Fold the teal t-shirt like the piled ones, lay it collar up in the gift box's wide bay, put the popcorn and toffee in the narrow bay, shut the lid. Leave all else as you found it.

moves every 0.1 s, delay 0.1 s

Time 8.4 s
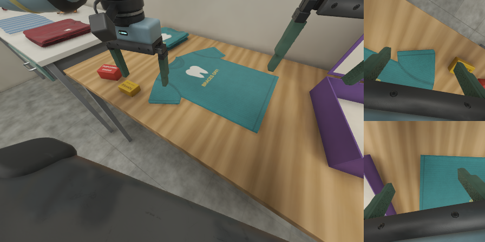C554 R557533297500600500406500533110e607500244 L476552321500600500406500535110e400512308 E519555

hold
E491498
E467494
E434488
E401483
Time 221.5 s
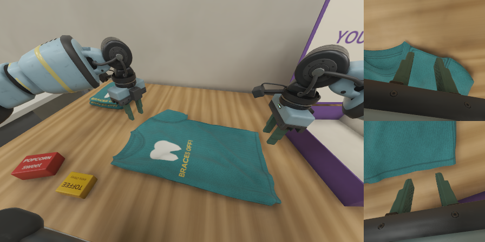C542 R571576312500600501525499597039e618530253 L458576342500600500553500585036e394533298 E512542

R499506501 L505505501
R499511502500501500500 L508509502500501500500
R499513502500501501497 L510513502500502500500
R498514502499501501500 L509514501
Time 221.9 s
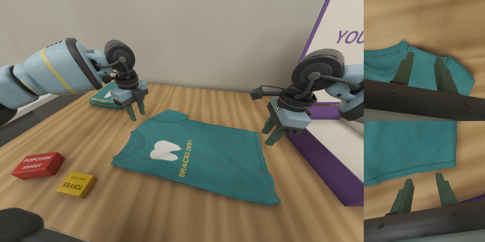C542 R571579313500600501526499597039e618532253 L460579342500600500555500584036e396535300 E512542

R499515502 L506514501500502500500
R499515501500501500500 L503515501
R500514500 L501515500
R500512500 L500512499
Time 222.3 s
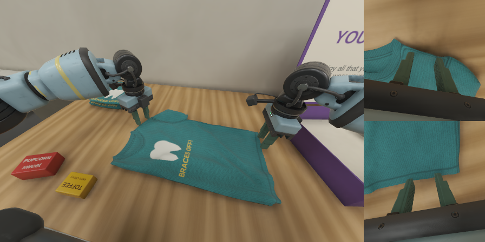C542 R570586314500600500527500596036e618535254 L462586342500600500557500582036e397538300 E512542

R500508500 L500509500e498501499
R500504500 Le500498500
L500501500501500500497
hold
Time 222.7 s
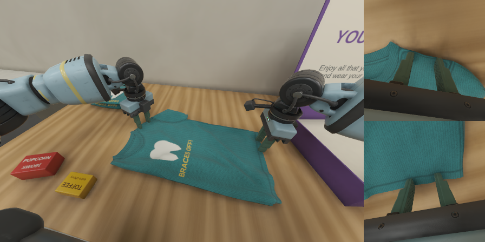C542 R570588314499600500527500596036e618536254 L462588342500600500557500582036e397538300 E512542

L500500500500500500500
hold
L500500500
hold
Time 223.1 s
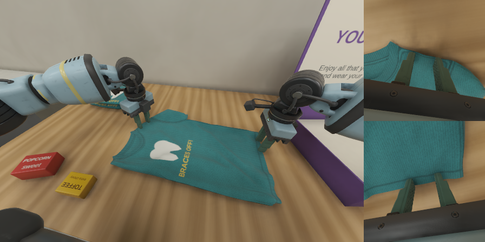C542 R570588314500600500527500596036e618536254 L462588342500600500557500582033e397538300 E512542

hold
R500501500 L500501500
R500504500 L500504500
R500506500500500499500 L500506500
R500506500 L500506500
R500506500 L500507500
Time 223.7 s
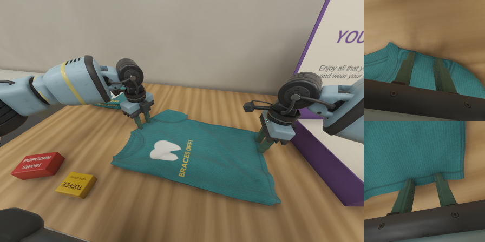C542 R570590314500600500527500596035e618537254 L462590343500600501557499582033e397538300 E512542

L500506500
R500505500 L500505500
hold
R500504500 L500504500
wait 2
R500504500500500500493 L500504500499500500494
hold
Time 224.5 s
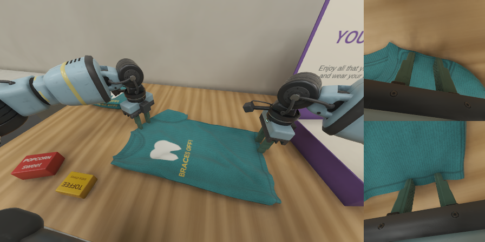C542 R570590314500600500527500596035e618537254 L462589343500600501557499582033e397538300 E512542

hold
hold
R500503500499500500494 L500504500500500501494
hold
